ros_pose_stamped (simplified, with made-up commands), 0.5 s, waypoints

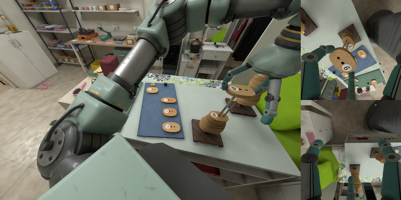R 465 -369 431, 0 0 -100, 0 100 0, 142, tips 0 -82 147, 71 41 147, -71 41 147. L 475 -2 321, 5 3 -100, -87 -50 -5, 130, tips 0 112 126, 47 -26 146, -47 -25 147. Base. Head 43 45. Camera 85 54 541, 51 48 -71, 68 -73 0
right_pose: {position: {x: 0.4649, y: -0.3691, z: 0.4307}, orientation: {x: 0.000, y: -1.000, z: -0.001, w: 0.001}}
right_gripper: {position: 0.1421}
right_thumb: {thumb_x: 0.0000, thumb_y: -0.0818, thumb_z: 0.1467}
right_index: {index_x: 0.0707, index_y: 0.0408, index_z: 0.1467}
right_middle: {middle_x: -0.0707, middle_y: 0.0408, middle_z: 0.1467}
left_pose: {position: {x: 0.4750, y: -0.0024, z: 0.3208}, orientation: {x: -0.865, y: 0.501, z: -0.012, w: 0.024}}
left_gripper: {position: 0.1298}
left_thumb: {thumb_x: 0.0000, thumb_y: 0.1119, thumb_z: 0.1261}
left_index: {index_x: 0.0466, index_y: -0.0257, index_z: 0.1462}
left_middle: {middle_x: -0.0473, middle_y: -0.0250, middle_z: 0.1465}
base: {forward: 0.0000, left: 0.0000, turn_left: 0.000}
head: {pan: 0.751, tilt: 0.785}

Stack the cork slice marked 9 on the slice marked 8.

right_pose: {position: {x: 0.4649, y: -0.3692, z: 0.4307}, orientation: {x: 0.000, y: -1.000, z: -0.001, w: 0.001}}
left_pose: {position: {x: 0.4747, y: -0.0016, z: 0.2387}, orientation: {x: -0.859, y: 0.496, z: -0.062, w: 0.111}}
left_gripper: {position: 0.1141}
left_thumb: {thumb_x: 0.0000, thumb_y: 0.1118, thumb_z: 0.1261}
left_index: {index_x: 0.0219, index_y: -0.0224, index_z: 0.1432}
left_middle: {middle_x: -0.0226, middle_y: -0.0215, middle_z: 0.1440}
